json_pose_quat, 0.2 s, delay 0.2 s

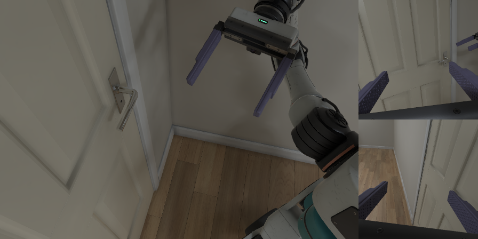R 228 -373 1179, 86 43 -29, 45 -90 -1, 128. L 329 98 1229, 37 -92 -7, -93 -38 3, 128. Camera 465 -138 1592, -28 -46 -84, -86 52 -1
{"right": {"position": [0.228, -0.373, 1.179], "rotation": [0.139, -0.783, -0.182, -0.579], "gripper": 0.128}, "left": {"position": [0.329, 0.098, 1.229], "rotation": [0.391, 0.613, -0.399, 0.559], "gripper": 0.128}}

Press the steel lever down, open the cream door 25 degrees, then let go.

{"right": {"position": [0.228, -0.372, 1.136]}, "left": {"position": [0.329, 0.098, 1.186]}}
